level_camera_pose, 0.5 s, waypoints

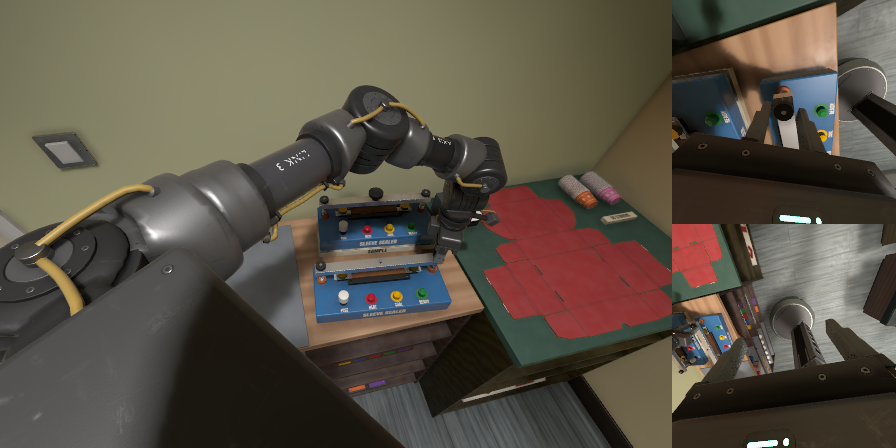R 427 229 -17, 0 100 0, 23 0 -97, 110. L 263 616 443, 0 100 0, -27 0 -96, 35. Head 40 49. Camera 1594, 0 75 66, 100 0 0
R607557246500600500523500403110 L566654361500600500473500404035 E500500

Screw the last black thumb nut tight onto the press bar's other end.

L566654361500600500577500436035
